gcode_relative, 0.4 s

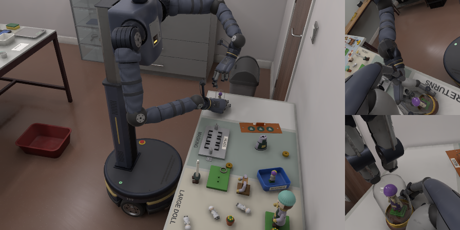R 459 45 17, -3 77 -64, 100 8 5, 51, tips 14 10 125, 24 75 125, 7 78 126, -10 43 56, -22 41 51. L 452 58 148, 6 -3 -100, 50 86 1, 75, tips 15 -1 125, 24 -92 126, 6 -92 126, -10 -40 66, -22 -39 59. Base. Camera 584 -1325 986, -22 76 -61, 96 28 0

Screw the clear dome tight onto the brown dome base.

T1 G91 G1 X-0.1 Y-3.2 Z2.2 A0.0 B0.0 C0.0 S69.2
T1 M100 (thumb) 0.9 -10.6 -0.4
T1 M100 (index) -0.5 15.4 0.2
T1 M100 (middle) -0.3 14.6 -0.4
T1 M100 (ring) 0.1 -2.3 2.8
T1 M100 (little) -0.4 -1.0 3.0
T2 G91 G1 X-16.8 Y45.4 Z31.0 A-5.9 B-12.0 C0.7 S75.8
